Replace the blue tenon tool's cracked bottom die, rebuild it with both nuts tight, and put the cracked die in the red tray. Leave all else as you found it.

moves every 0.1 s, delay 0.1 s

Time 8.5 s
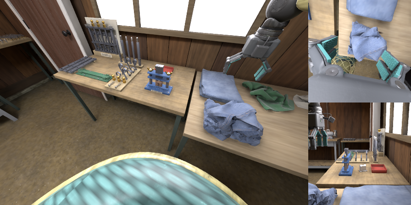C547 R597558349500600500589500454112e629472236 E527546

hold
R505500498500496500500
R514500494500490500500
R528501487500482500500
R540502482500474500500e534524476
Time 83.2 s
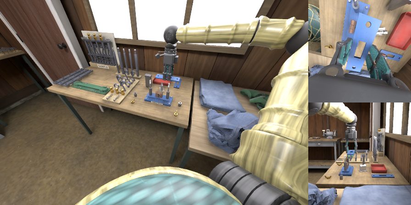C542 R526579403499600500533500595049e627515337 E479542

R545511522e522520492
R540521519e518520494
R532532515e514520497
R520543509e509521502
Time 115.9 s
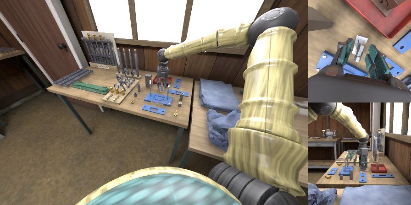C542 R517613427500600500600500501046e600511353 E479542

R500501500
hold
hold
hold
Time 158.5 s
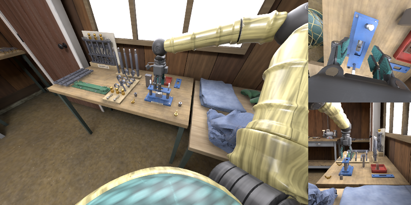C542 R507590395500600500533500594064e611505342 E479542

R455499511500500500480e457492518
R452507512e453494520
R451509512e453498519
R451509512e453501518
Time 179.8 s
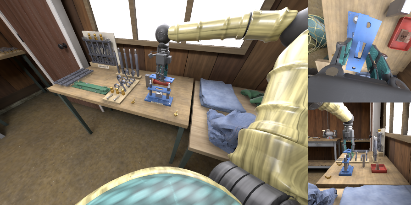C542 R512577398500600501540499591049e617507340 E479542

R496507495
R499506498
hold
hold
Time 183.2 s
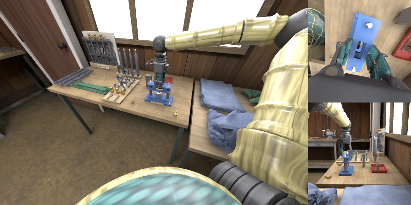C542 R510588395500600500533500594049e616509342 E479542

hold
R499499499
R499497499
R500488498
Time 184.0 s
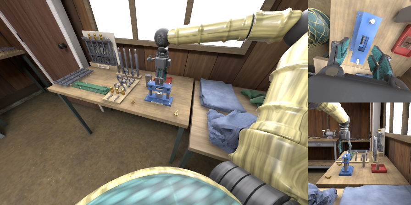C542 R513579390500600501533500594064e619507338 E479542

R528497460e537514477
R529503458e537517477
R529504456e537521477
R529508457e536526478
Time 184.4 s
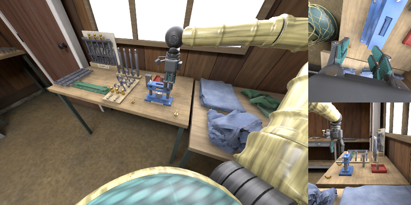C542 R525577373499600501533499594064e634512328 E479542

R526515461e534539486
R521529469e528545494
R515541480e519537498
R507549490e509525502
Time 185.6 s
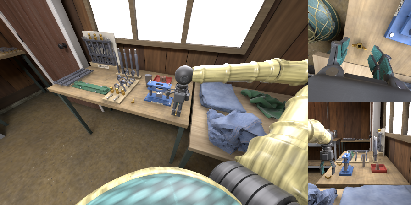C542 R536612356500600500533500594064e651539325 E479542

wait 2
R499500500
R499507500500501500500
R499514500
R500516499
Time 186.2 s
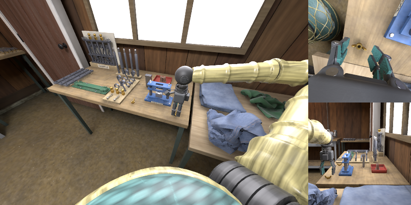C542 R536613357500600500533500594064e651539325 E479542

R500515499
R500512500
R499507500500500500460
R500503500500500500460
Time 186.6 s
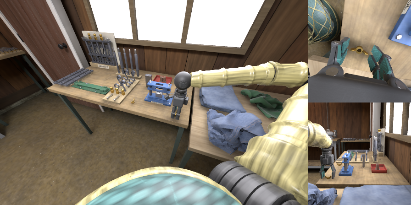C542 R536619357500600500534500594064e650540326 E479542

R500501499500500500460
R500500500500500500460
R499499500500500500479
hold
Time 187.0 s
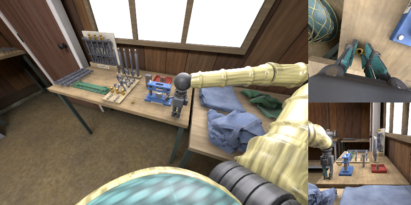C542 R536620357500600500534500594018e650540326 E479542

R500498499
R500487500
R499473500
R499459500e502491493
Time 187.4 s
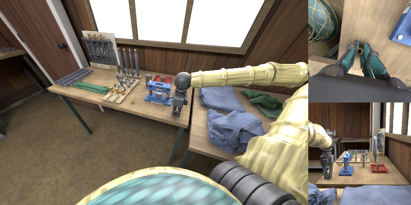C542 R536618356500600500534500594015e650540326 E479542

R499450500e501489493
R499446501500499500500e499485493
R498447504500496499500e496481495
R494453515500487499500
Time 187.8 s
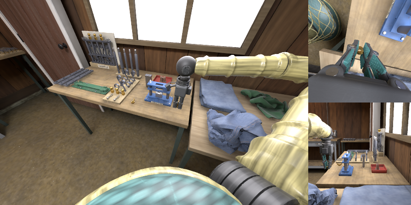C542 R536598357499600500533500594015e651535322 E479542

R490461526500477500500
R488473534499469500500
R487484538500465499500
R487489539501465500500e479490519
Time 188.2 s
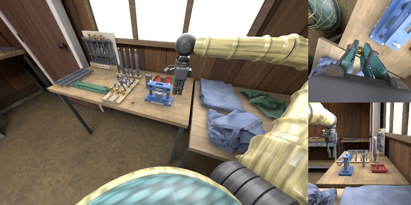C542 R533581367500600500502500600015e645526325 E479542

R487490538501466500500e480494519
R488490536501467500500e481494517
R489492532501471500500e483495514
R492500522501480500500
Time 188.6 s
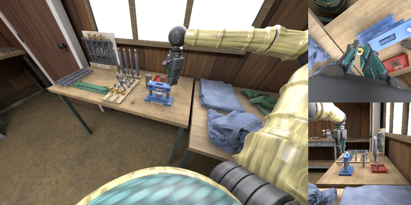C542 R527577383500600500453500588015e636522333 E479542

R496508512500488500500
R499510505
R499508501
R499505499501500500500
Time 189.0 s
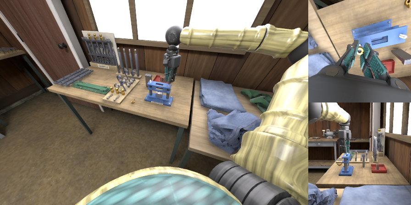C542 R525578390500600500436501577015e632522336 E479542

hold
hold
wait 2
R500500500
R500502500
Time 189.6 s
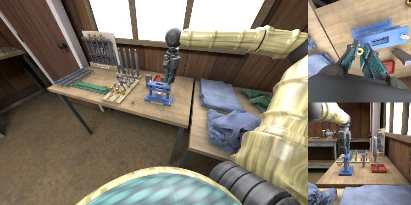C542 R525580390500600500436500577015e633522336 E479542

R499504500
R499505500
R500505499
R500506500
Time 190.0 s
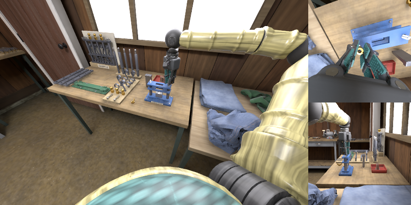C542 R525581390500600500436500577015e633522336 E479542

R500506500
R499505500
R499505500
R499503500
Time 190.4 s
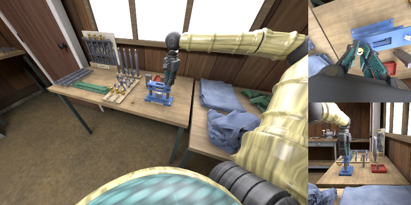C542 R525584390500600500436500577015e633523337 E479542

R499500500
hold
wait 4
R499500500500511501500
R499500501500525501500
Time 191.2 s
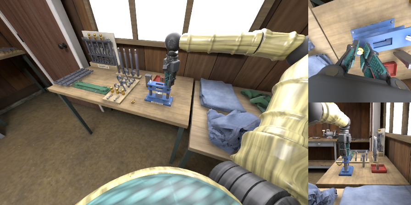C542 R525584390500600500437500578015e633523337 E479542

R499500500500538501500
R499500500500547500500e498492497
R499500500500552500500
R499500500500553500500
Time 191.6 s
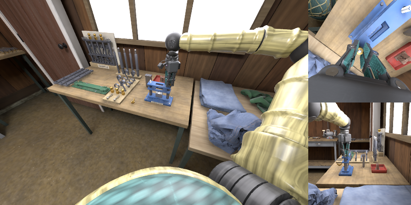C542 R525584390500600500492500600015e632520335 E479542

R499500500500553500500e497488495
R499500501500552500500
R499500501500553500500e496487495
R499500500500553500500
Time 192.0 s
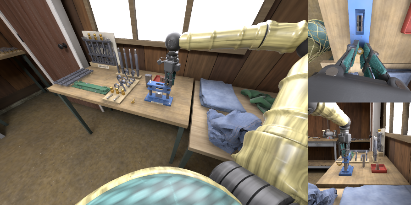C542 R525584390500600500565500576015e630514333 E479542

R499500500500552500500e494485494
R499501500500549500540
R499500501500531500540
R499500501500511500540
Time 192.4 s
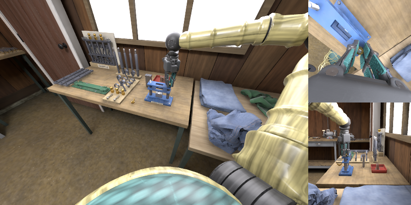C542 R525584390499600500599501513020e628508331 E479542

R499500500500502500533
hold
hold
hold
hold
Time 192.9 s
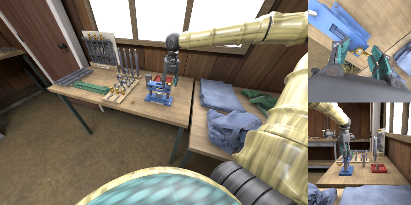C542 R525585390499600500600501509062e628507330 E479542

R500498518e494502507
R502496534e489503512
R515498531e501507505
R530499516e518513494
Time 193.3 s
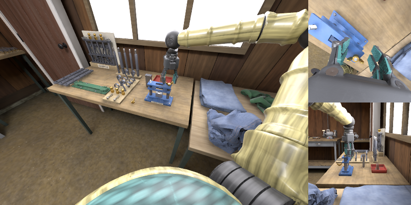C542 R526584399500600500600501509062e626507332 E479542

R533499501
R525500491
R515501479
R508499467e521510484
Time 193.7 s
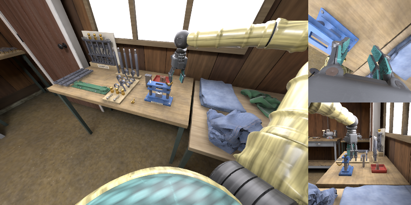C542 R538584398499600500600501509062e634513328 E479542

R504499461e519510485
R500500462e515507487
R491500472e504499494
R482499483e492490502
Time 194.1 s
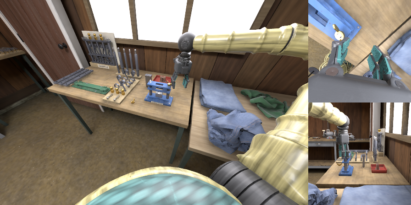C542 R539584383499600501600501509062e642517322 E479542

R477500495e483485509
R477501506e478484513
R482500520e478488515
R489500533e480493516
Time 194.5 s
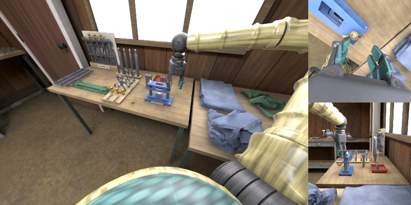C542 R531584383500600500600500509062e636511325 E479542

R495501539e482496516
R500501538e486498513
R508499528e496503506
R517499517e507507499
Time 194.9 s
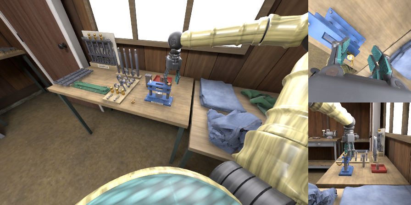C542 R530584398500600499600500509062e629509331 E479542

R522500504e516510492
R522500493e520511488
R516500478e522511485
R509499467e522509483
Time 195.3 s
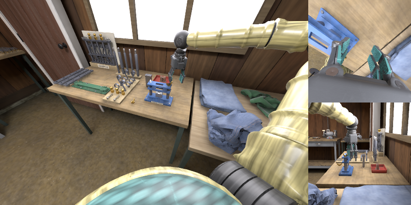C542 R538584398499600500600501509062e634513329 E479542

R504499461e519508484
R500499462e514506487
R491500471e504499494
R482500483e492491503
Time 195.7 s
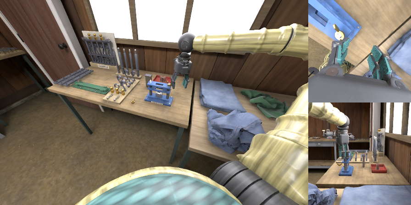C542 R539584383499600501600501509062e642517322 E479542

R477501495
R477501506
R482500521
R489500533e480493516
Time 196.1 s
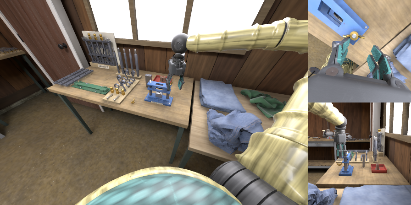C542 R531584383500600500600500509062e636511325 E479542

R495500539e483498516
R500500537e486500513
R508500528e496503506
R516500516e507507499
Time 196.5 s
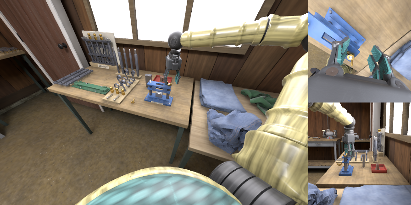C542 R529584398500600499600500509062e628509331 E479542

R522499504e516509492
R523500493e521511487
R517500479e522511484
R509499467e521510484
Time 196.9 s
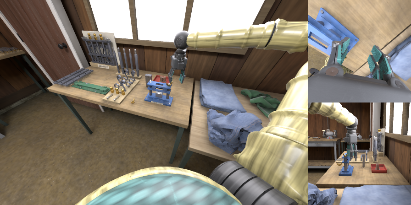C542 R538585398499600500600501509062e634513329 E479542

R503499461e519508485
R499500461e515506487
R491500472
R483500484
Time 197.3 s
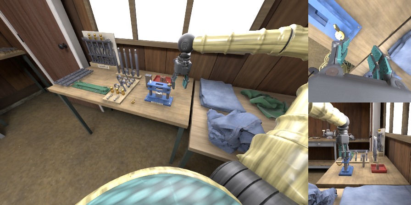C542 R539585383499600501600501509062e642517322 E479542

R477500495
R477501505
R482500520e478489516
R490500533e481495517
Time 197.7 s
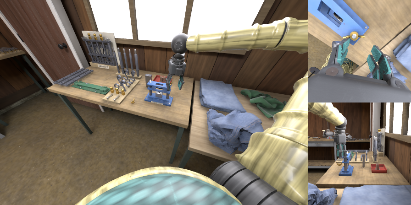C542 R531585383500600500600500509062e636511325 E479542

R495500539e483498516
R500501537
R508500527
R516499517
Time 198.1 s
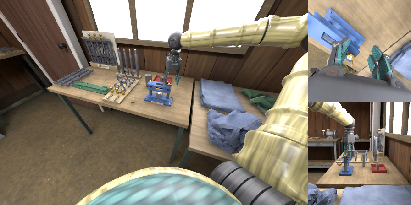C542 R530585398500600499600500509062e629509331 E479542

R522499505
R522500493
R516500478e523513485
R510500467e523513484
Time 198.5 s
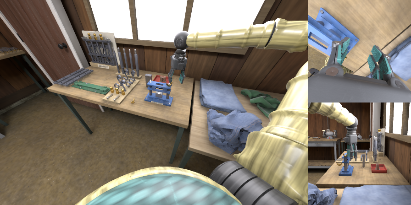C542 R538585398499600500600501509062e634512329 E479542

R504500462e520510485
R499499463
R491500471
R483500482
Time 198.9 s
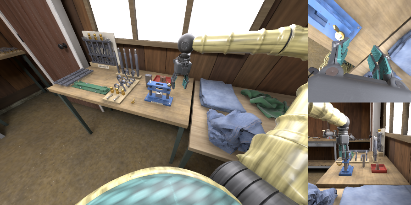C542 R539585383499600501600501509062e642517322 E479542

R476500497
R473501508
R476500509e478487514
R482500507e484493511
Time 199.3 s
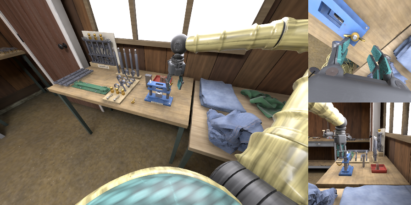C542 R530585383500600500600500509062e636511325 E479542

R489500513e486495510
R492499522e486496511
R495500517
hold
